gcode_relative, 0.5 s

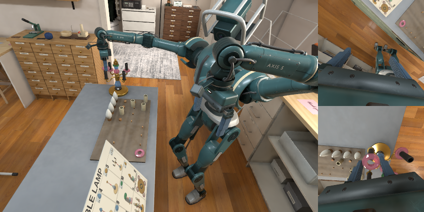R 553 -449 228, 0 1 -100, -11 -99 -1, 48. L 370 348 402, 0 0 -100, 0 -100 0, 110. Base. Camera 688 653 763, -34 -71 -62, -92 40 5

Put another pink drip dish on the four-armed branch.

T1 G91 G1 X3.2 Y-0.4 Z-15.1 A0.0 B0.0 C0.0 S37.8
